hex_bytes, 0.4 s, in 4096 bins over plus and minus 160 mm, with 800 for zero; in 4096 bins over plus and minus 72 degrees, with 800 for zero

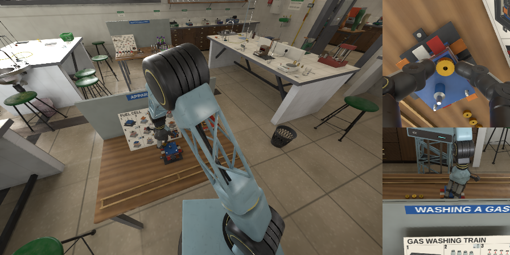R -194 750 549, 0 100 0, 27 0 96, 26, tips 0 -27 174, 30 110 168, 0 22 177, -30 99 175. Camera 1643, 0 73 69, 100 0 0

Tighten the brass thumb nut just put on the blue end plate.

8048007FB7FE7FB349DCF8008238188008BF7748007E88158008E6741
